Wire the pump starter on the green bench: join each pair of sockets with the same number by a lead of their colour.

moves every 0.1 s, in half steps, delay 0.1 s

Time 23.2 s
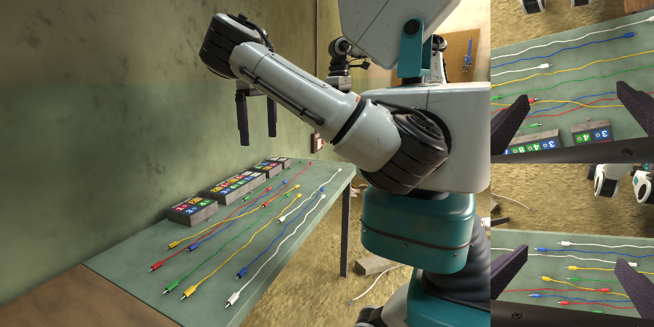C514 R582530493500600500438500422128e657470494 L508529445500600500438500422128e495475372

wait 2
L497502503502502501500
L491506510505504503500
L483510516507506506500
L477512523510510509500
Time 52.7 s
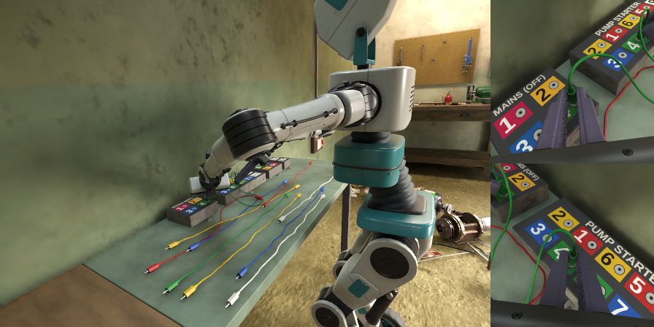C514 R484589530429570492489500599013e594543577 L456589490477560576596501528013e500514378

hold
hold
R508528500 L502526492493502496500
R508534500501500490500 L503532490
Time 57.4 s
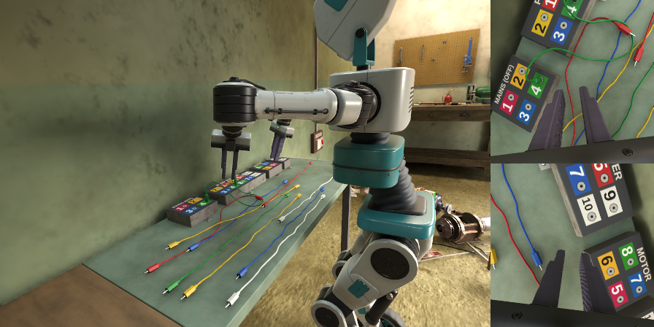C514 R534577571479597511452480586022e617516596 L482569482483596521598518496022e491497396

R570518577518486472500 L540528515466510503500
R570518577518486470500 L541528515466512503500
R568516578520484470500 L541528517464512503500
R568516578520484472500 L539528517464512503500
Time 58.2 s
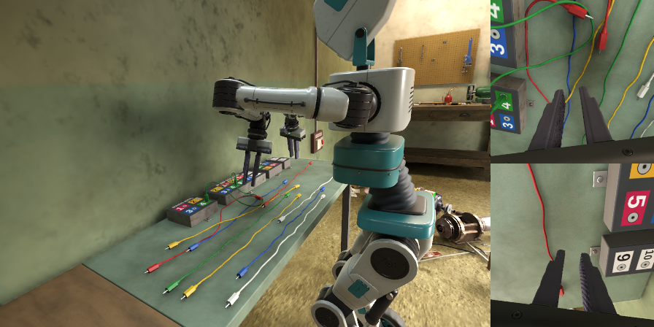C514 R565585606515591538426485566022e628513598 L499581490477593470594513469022e491497445

R568514576518484472500 L539522517466512503500
R567512576517484474500 L537524516466512503500e552516599
R563514573517486474500 L535526516468510504500e561512595
R555516565517488476500 L531524515472510505500e558524578
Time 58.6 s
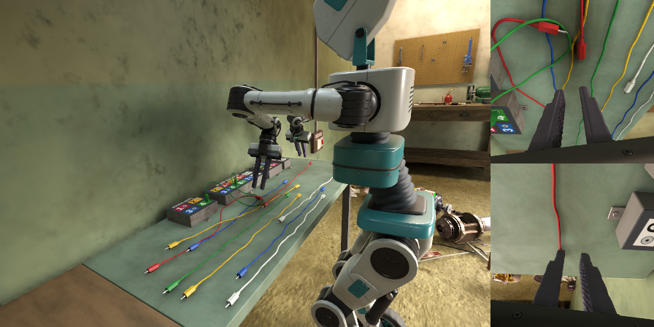C514 R580588623528580552417493555022e633514598 L508586493472581449591506458022e503502467

R544516551513490481500 L525524513476508504500e545536556
R529514533509492488500 L517522507485506502500
R514514516504496493500 L508520502492504500500
R504510507501498496500 L501514502
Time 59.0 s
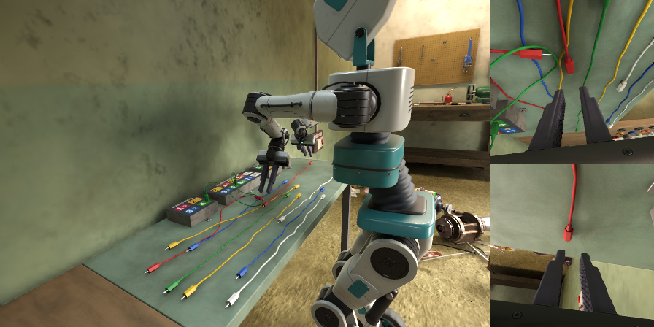C514 R588592633534571561413499549022e635515597 L513591496467571438588500453022e511508476

hold
hold
L500500500
hold
hold
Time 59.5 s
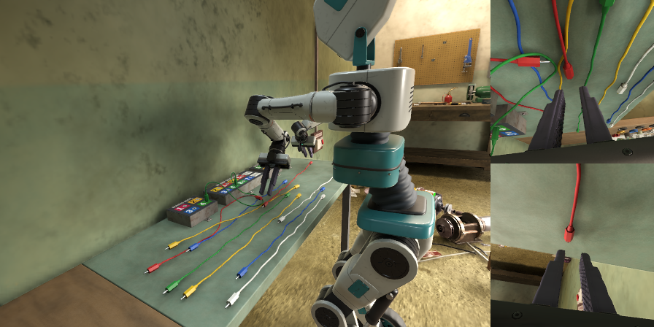C514 R588592634534571562412500548022e635515597 L513592496467571438588500453022e511509476

hold
R500502500
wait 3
R502506499 L500506500
R505512497500502500500 L500512500
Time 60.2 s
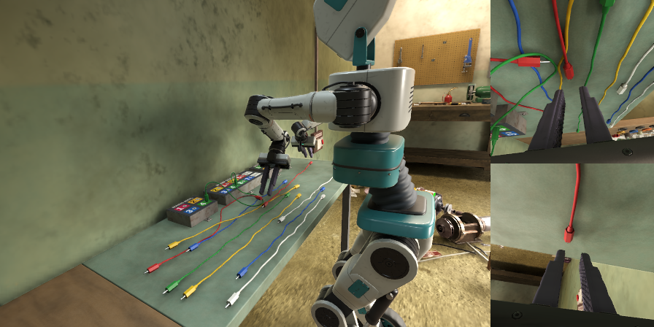C514 R588593634534571562412500548022e634516597 L513593496467571438588500453022e511509476

R507520498 L502520501
R507526498502502501500 L502526501
R509528496 L502528501500498500500
R507528498500502500500 L500528500
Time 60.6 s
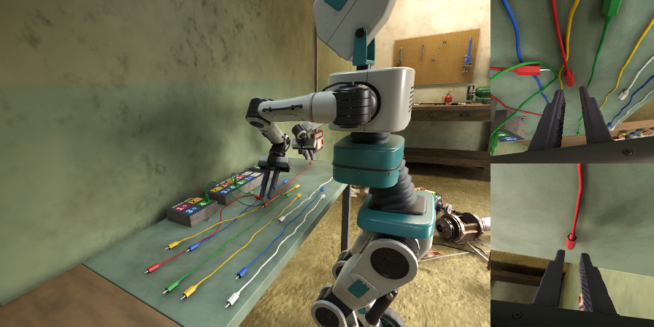C514 R590598633535570562413500549022e634518597 L513597496467571438588500453022e512513477

R504522499 L500524500
R502518499 L499518502
R500512500 L499512502
R498508499 L500508500
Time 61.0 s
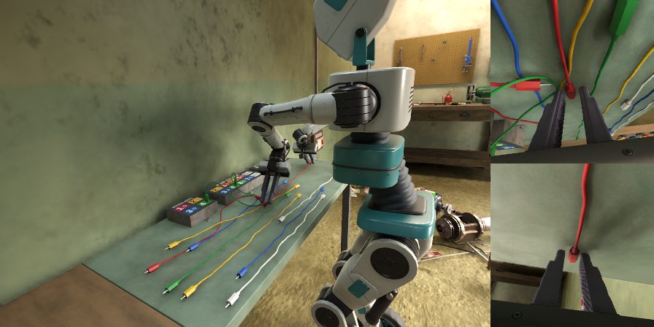C514 R591602633536570561414500550022e633519597 L513602496467571437589500454022e513516478

R498504499
hold
R498502499498500499478 L500508500500500500478
hold
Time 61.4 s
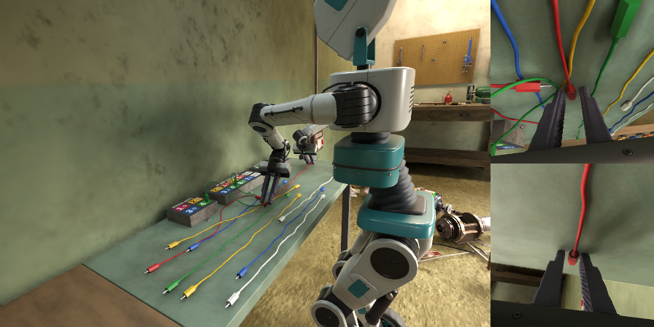C514 R591603633536570561414500550022e633519597 L513602496467570437589501454022e514516478

hold
R500502500500500500500
hold
hold
hold
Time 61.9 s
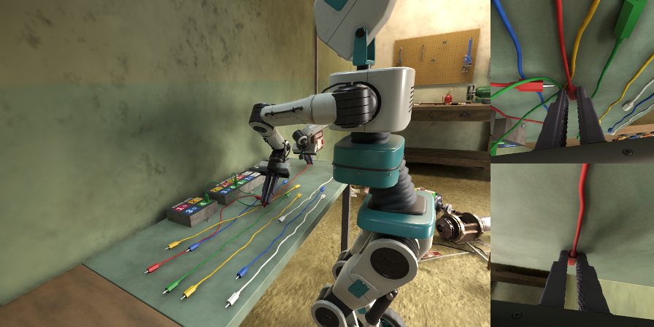C514 R591603633536570562413500550013e633520597 L512602496466570437589502454013e514516478

hold
R502494501 L505500497
R502486501 L505490497501500496500
R500470500501500504500 L502474499504500499500
R496458499499500510500 L499460502507500504500
R497454497500502516500 L499454504512498509500
